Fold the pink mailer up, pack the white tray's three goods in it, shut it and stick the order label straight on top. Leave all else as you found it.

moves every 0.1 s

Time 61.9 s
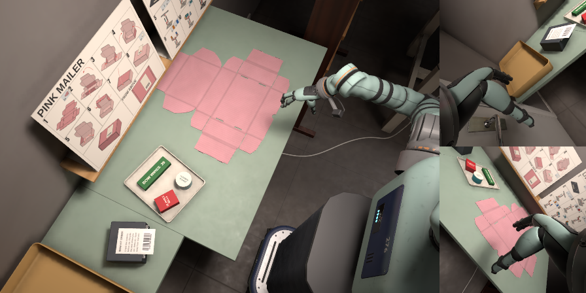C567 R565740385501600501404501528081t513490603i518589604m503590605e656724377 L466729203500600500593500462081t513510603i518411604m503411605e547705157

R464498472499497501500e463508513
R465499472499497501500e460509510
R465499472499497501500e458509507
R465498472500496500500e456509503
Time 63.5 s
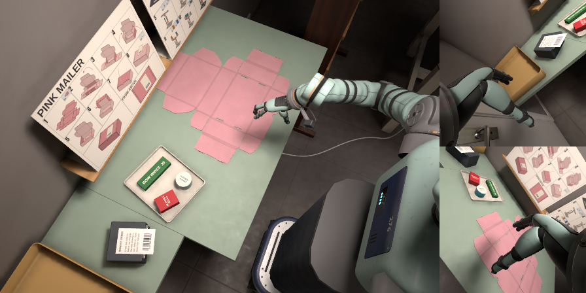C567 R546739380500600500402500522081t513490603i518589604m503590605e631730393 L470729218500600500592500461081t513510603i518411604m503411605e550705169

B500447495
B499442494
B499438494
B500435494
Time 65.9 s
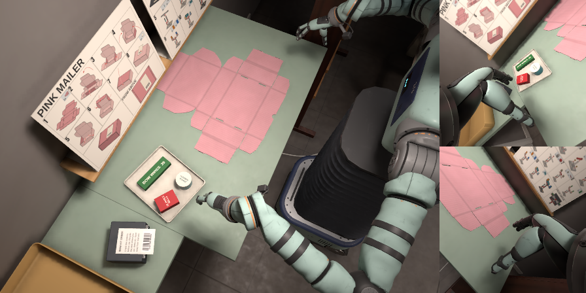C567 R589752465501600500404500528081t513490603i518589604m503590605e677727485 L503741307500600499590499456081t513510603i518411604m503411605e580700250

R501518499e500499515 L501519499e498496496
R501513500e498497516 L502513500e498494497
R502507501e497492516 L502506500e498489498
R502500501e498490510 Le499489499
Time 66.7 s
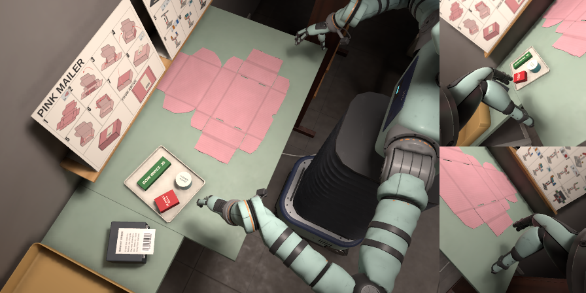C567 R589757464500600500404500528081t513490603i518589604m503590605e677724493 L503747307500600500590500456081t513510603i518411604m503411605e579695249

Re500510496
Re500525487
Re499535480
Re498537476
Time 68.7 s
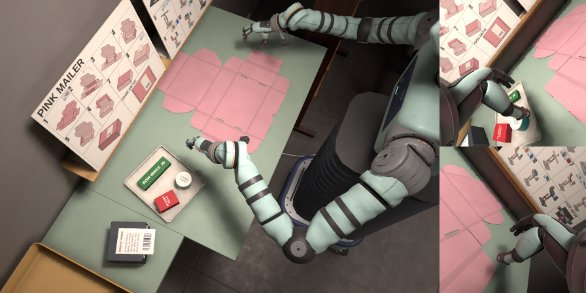C567 R535766476480598506407479529050t513509605i518571606m504571605e639746472 L490759360487599509583516446063t513497605i518418606m504425605e555725279

R466516508502501506500t500503500i500496500m500495500 L491509547502504504500t500496500i500502500m500501500
R476522506t500504500i500495500m500496500 L491509546502504505500t500488500i500515501m500503500
R485528505501500503500t500505500i500497500m500498500 L491509545503503505500t500497500i500504500m500505500
R490533505t501515498i500491499m500495499 L491511542503503504500t500497500i500503499
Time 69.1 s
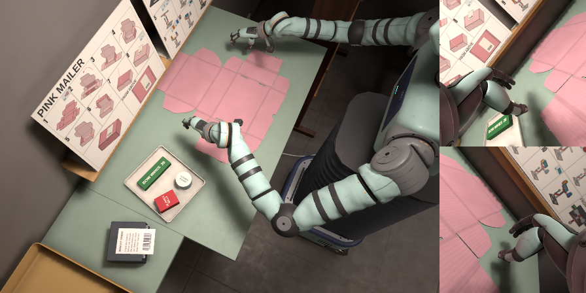C567 R525777479476597508408475529041t513513605i518567606m504567605e631745468 L485763380483598514579522442050t513489605i518424606m504429605e550732296

R494534504t500499500i500499500m500499500 L492514536503503504500t500498500i500505499m500505500
R497521502t500498500 L493517528i500510500m500504500
R500506501 L494521521501501502500i500501500m500502500
Ri500501500 L495525513t500487498i500505500m500505499
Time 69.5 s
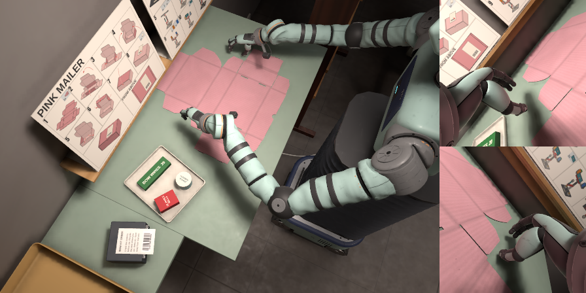C567 R523785480475597508408474529040t513514604i518566606m504566605e630746466 L481772392480597516576526441043t513487605i518430606m504433605e549735309

L495528506t500499500m500501500
L495529503t500493499i500508499m500504500
L496527502t500506501i500502500m500499501
L499516501t500505500m500499500
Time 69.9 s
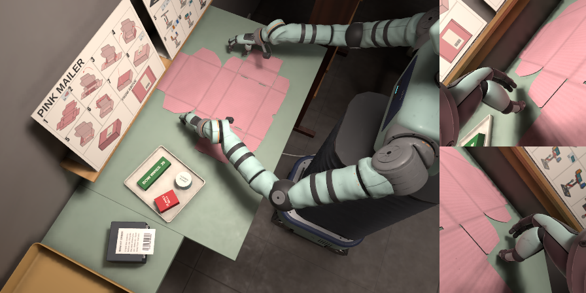C567 R523785480475597508408474529040t513513604i518566605m504566605e630746466 L479785394480597516576526441035t513483605i517436605m504436605e551738315

L501504500i500498500
hold
L501498499
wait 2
R501498499 L501497500
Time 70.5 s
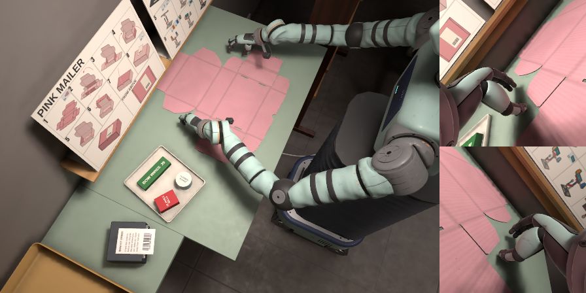C567 R523785480475597508408474529040t513513604i518566605m504566605e630746466 L479785394480597516576526441041t513487604i518434605m504434605e551739316

R501497499 L502497500
L502497499
hold
hold
hold
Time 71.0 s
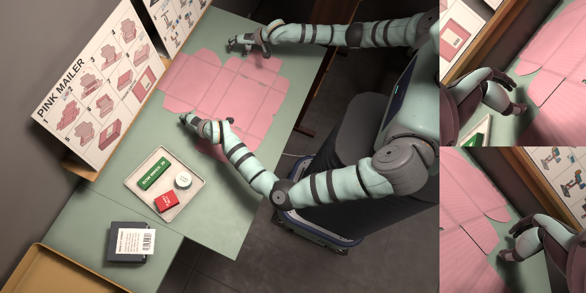C567 R523785480475597508408474529040t513513604i518566605m504566605e630746466 L479785394480597516576526441041t513487604i518434605m504434605e551739315

R501500500 L501500500
R501502500 L501502500
R501503500 L501503500
R501504500 L501504500
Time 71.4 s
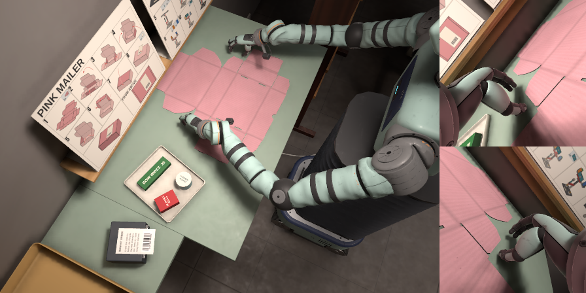C567 R523787480475597508408474529040t513513604i518566605m504566605e630746466 L479786394480597516576526441041t513487604i518434605m504434605e551739316

R501504500 L501504500
R501503500 L501504500
R501504500 L501504500
R501504499 L501504500
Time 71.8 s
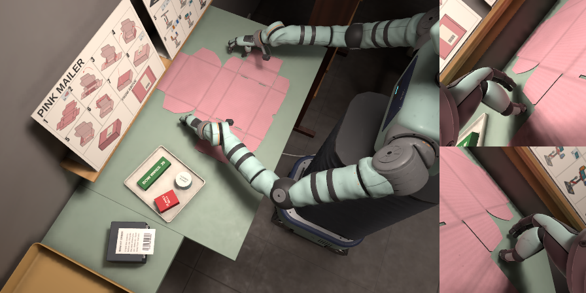C567 R524788480475596508408474529039t513514604i518566605m504566605e629746465 L479788394480596516576526441040t513487604i517434605m504434605e552739317

R500498500 L501498500
hold
Rt500498500
hold
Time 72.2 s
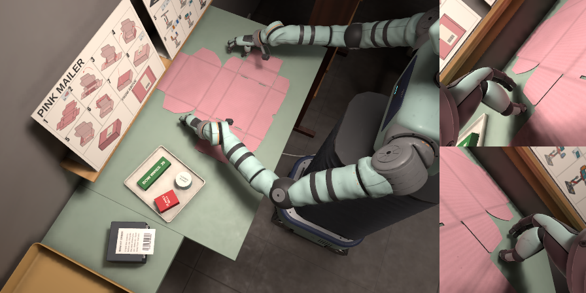C567 R523788480475597508408474529040t513513604i518566605m504566605e629746465 L479788394480597516576526441040t513487604i518434605m504434605e552739317

hold
hold
R503500493 L506500502
R506501488 L512502502
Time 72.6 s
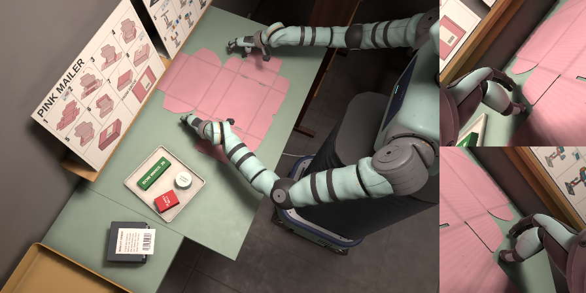C567 R524788478475597508408474529039t512514604i518566605m504566605e630747465 L480788395480597516576526441039t512486604i517434605m504434605e552740317

R514501486 L520501496500499500500
R521500486500499500500 L526501490
R525500486t501497501 L528501487500499500500t501504501
R525500487499498500500 L529501485500498500500t501505501
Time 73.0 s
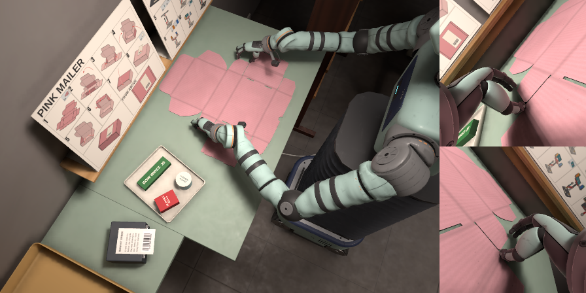C567 R533788472475596508408474528038t513515604i518566605m504566605e638752463 L491788390479597516577526442037t513483604i517434605m504434605e558746309

R524500487t501496501 L528501485t501506501
R523501488500499500500 L526501486500499500500t501507501
R518501491t500495500 L520501489t500507501
R513501494500499499500 L514501493t500508500
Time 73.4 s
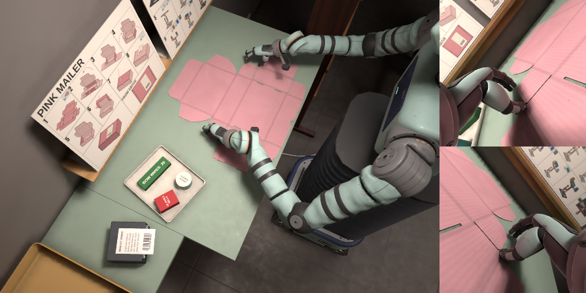C567 R541788468475596507407474527038t513515604i518566605m504566605e647756463 L500788385479596516578526443037t513484605i517434605m504434605e565750302

R509501496t500494500 L510501495t500508500
R507501497 L507501496t500509500
Rt500494501 L504501498
Rt500493501 L503501499
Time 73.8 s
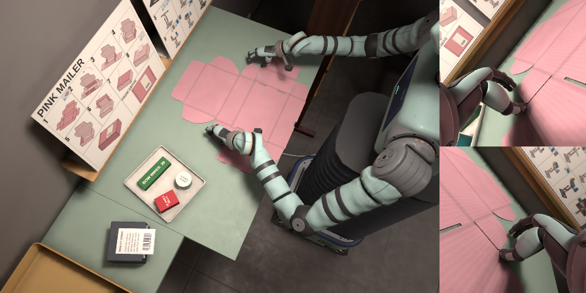C567 R543788467475597507407474526038t513515604i518566605m504566605e649757463 L503788384479597516578526443039t513486604i517434605m504434605e567751300

Lt500509500
Rt500492500 Lt500509501
B499500500
Rt500491500 B490500500
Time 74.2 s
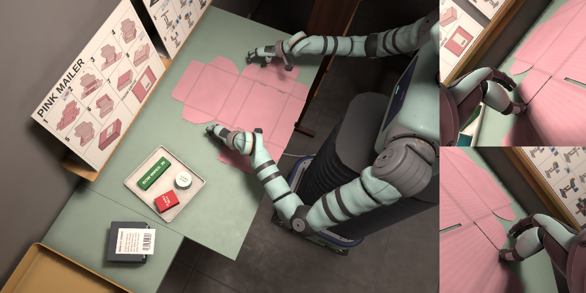C567 R543788467476597507407475526038t513516604i518566605m504566605e649756463 L503788384479597516578526443039t512485605i517434605m504434605e567751300

B476500500
Lt501512500 B463499500
Rt501487501 Lt501515500 B457499500
Rt501487501 Lt501515500 B460500500
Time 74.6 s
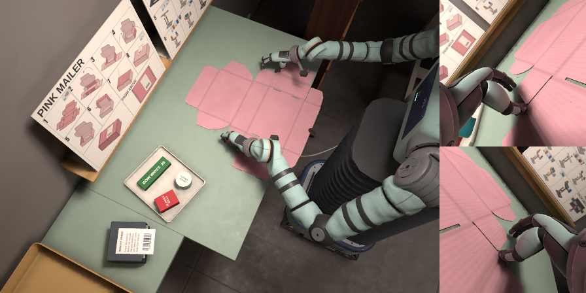C567 R559788459475597507407474526042t513511605i518566605m504566605e663757456 L519788376479597515578526443043t513490605i517434605m504434605e580751293

R500501500t501490500 Lt501511500 B472500500
Rt500495500
Rt500502500 L492504503t500501500
Rt499506500 Lt500499500
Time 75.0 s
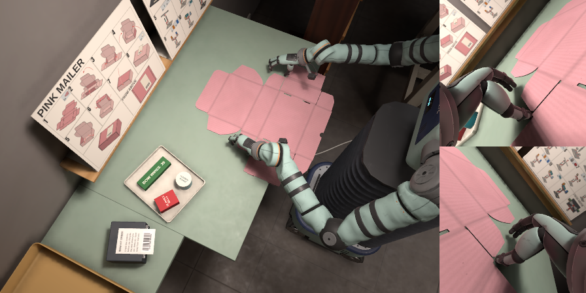C567 R563788457476597507407475526051t514503605i518566605m504566605e668756453 L522787375480597515578526443054t514501604i517434605m504434605e586751291

Rt499510500 Lt499492501
Rt499512500 Lt498488500
Rt499513500 Lt498486500
Rt499509499 L499504500t498485500
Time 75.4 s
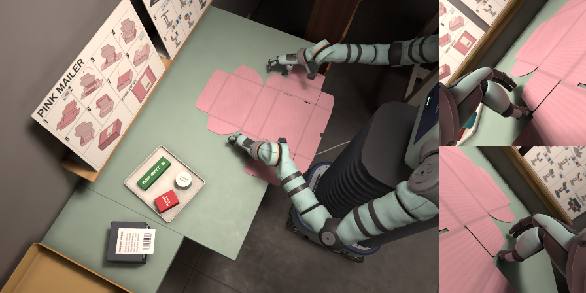C567 R563788457476597507407475526040t513514605i518566605m504566605e668756453 L523788375480597515578525443046t513493604i517434605m504434605e586751290

Rt499506499 Lt499487500
Lt499489500
Rt500501500
R501494500t500497501i500502500m500502500 L501494500500500500500t499498500i500498500m500498500
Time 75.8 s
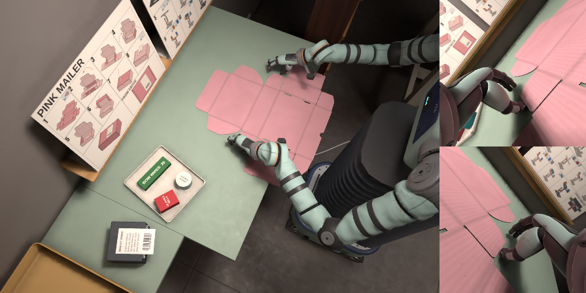C567 R562788458476597507407475526036t512518604i518566605m504566605e668757453 L522788375480597515578525443035t512482604i517434605m504434605e586751290

R501480500t500496501 L501479500t500501500
R501469499t500495501 L501469499t500505500
R502478499t501496500 L502478499t501506500
Rt501497500
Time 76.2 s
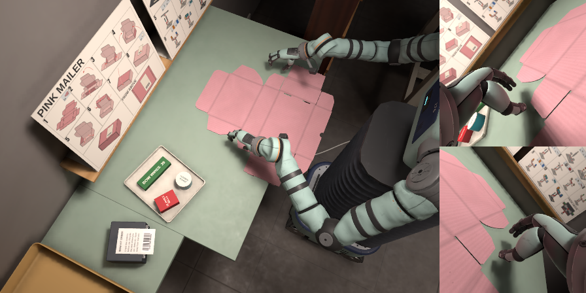C567 R562780458475597507407474526043t512513605i518567605m504568605e668755455 L522779375480597515578525443042t512486604i518433605m504432605e584749289

R501498500
Rt500499500 Lt500502500
hold
hold
Lt500501500i500498500m500501500
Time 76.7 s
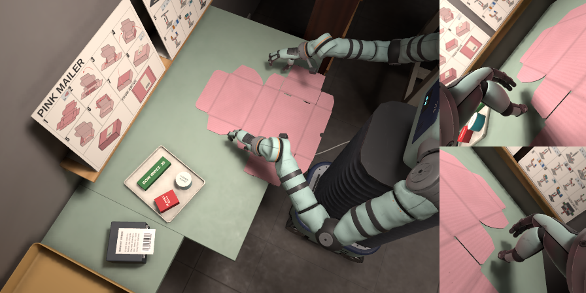C567 R562780458475597507407475526044t513511605i518567605m504568605e668755455 L522779375480597515578525443044t513489604i518433605m504432605e584749289

Lt500506501i499493501m500510496
Lt500514501i497485501m500522483
Lt500518499i496483499m501527468
Lt500516498i496487497m502520467
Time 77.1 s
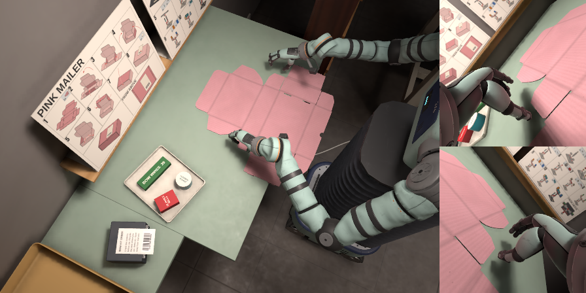C567 R562780458475597507407475526044t513511605i518567605m504568605e668755455 L522779375480597515578525443054t512504605i514416605m504458581e584749289

Lm501509475
hold
Lm500501495
Lm500500498
Rt500499500i500502500m500499500
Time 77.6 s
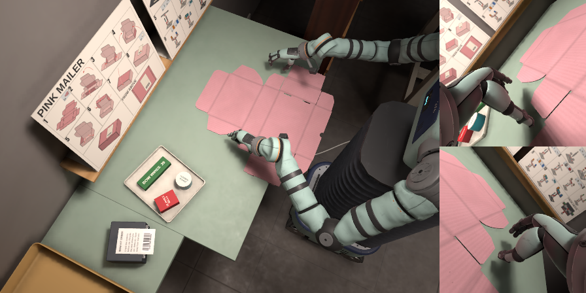C567 R562780458475597507407474526044t513511605i518567605m504568605e668755455 L522779375480597515578525443059t512511603i513415605m505464563e584749289

Rt500494501i499507501m500488495
Rt500486500i497515500m501475481
Rt500482499i496516499m501472466
Rt500484498i496514498m501482467
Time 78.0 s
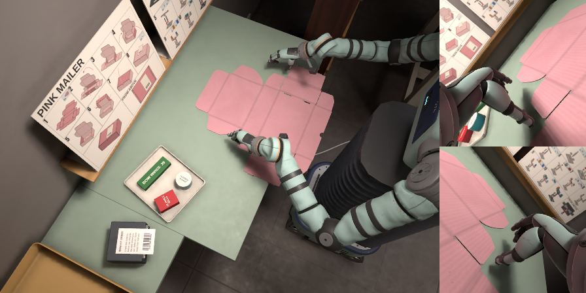C567 R562780458475597507407475526050t513499605i515581606m504543587e668755455 L522779375480597515578525443059t512511603i513415605m505463563e584749289

Ri498508498m500493478
Ri499503499m501498492
Rm500500495
Lt500499500i500499500
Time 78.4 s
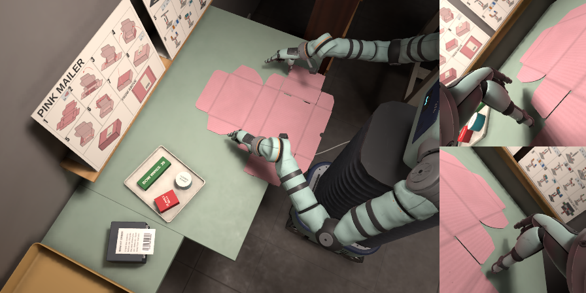C567 R562780458475597507407475526060t513490603i513589604m505536565e668755455 L522779375480597515578525443059t512511603i513415605m505463563e584749289

R499499492500495498500 L502500501499505500500t500498500i500501500
R496499480500488497500 L503502503499512499500t500496501i501500500
R494499473501483496500 L503503503499515499500t500493502i500502501
R494500471501482495500 L503503502498516499500t500488503i500508502m500500498
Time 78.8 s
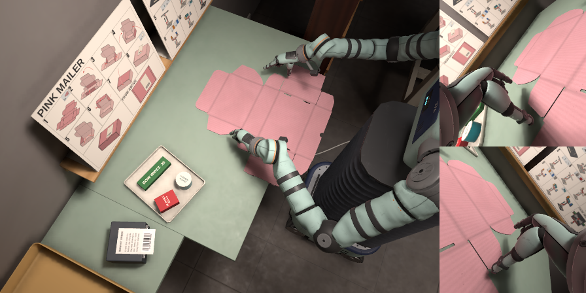C567 R561780450479598504403478511061t513490603i513589604m505537563e665753457 L523781376483597516570523432055t513507604i513415605m505463563e581745287

R494499471500482495500 L503503502498517499500t500495499i499505498m501500500
R494499471500481496500 L503504501498517498500t500497497i500502499
R495499471500481496500 L502504501498516498500t500500495i500498496m500500501
R495499471501482495500 L501505500498516499500t500497496i500502497
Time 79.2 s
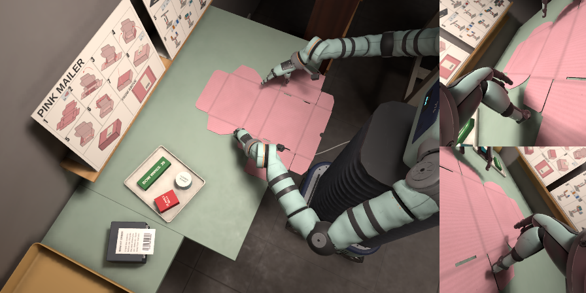C567 R558781437485599500403485483061t513490603i513589604m505537563e658749459 L524783377489598516551520416045t513500603i513421605m506463562e574738285

R494501471501482495500 L501506500499516499500t500492501i500509500m500500499
R494502470500482495500i500499500 L501506500499516498500t500500499i500501497m500501500
R495506476500482495500t500503501i500497501 L501506500498515498500t500498493i500501493m500501500
R497511485500482495500t500508502i500492502m500500498 L500506500498515499500t500499492i500500493m500500501
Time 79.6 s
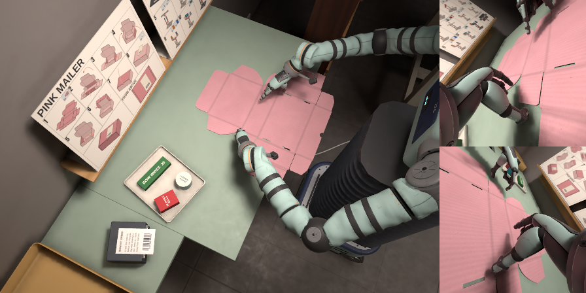C567 R555783425493600499410493457060t513490603i513587604m505537563e648745458 L524787377495599516530517406039t513496600i513426601m505464562e570732287

R500513494500485497500t500501500i500501500m501500500 L500505500498516499500t500493491i500506491
R501512498500491498500 L501505501498516499500t500496494i500504494
R501510500500496499500t500496499m500500501 L502503501499512500500t500496496i500504496
R502508500 Lt500499500i500501500
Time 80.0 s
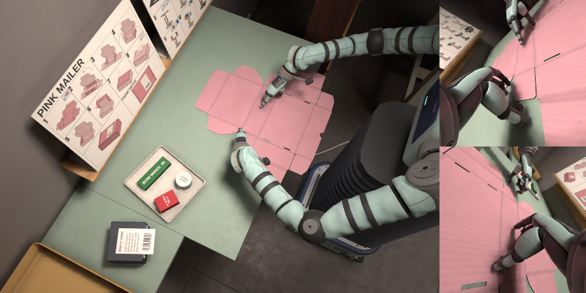C567 R555789424497600498418497443058t513492604i513588604m506537563e645743457 L524790377499599514508514401031t513490591i513431592m505463563e568732292

R502506500 L502498500499501500500t500494500i501506499m500500498
R502506500 Lt500498500i500499500m500500499
R502507501 Lt500493498i500505498m500500499
R502507502 Lt500501499i500499500m500500501
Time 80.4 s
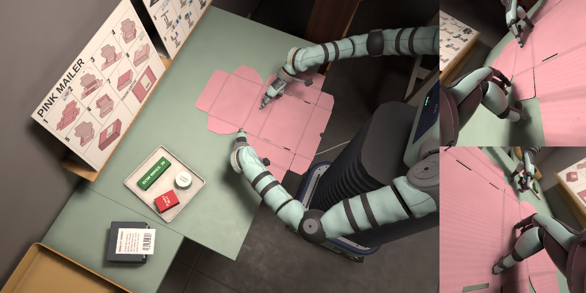C567 R555790423498600499418497443061t511489603i513588604m505537563e644743456 L524790376499599514507514401025t513486591i513433591m505463562e568732292

L500499501
Rt503502501
Rt503503501
hold
Rt503504501
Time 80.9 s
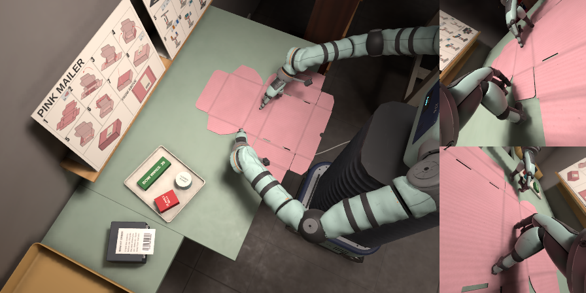C567 R554790423498600499418498443061t512489603i513588604m505537563e644743456 L524790377499599514508514401027t513488590i513433592m505463563e568732293

Ri499499500
Rt503504502 L501499502
Rt503505502
hold
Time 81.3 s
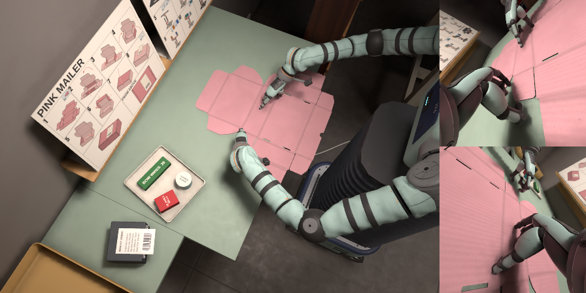C567 R555790423499600499418498443061t512489603i513588604m505537563e644743456 L524790377499599514508514401027t513488590i513433592m505463563e568732293

hold
Rt504505502 L502504502
Rt504506502 L503510504
L503507506
